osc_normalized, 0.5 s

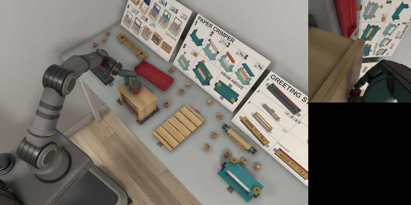R 526 -49 127, -41 -74 -53, 87 -49 1, 9, tips 12 24 104, 13 53 105, 6 38 52. Base. Camera 55 -513 1079, 42 32 -85, 61 -79 1

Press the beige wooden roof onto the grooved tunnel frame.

[-0.006, 0.000, -0.009, 0.000, 0.000, 0.000, 0.56, -0.008, -0.100, 0.014, -0.006, 0.100, 0.017, 0.000, -0.003, 0.013, 0.000, 0.000, 0.000]
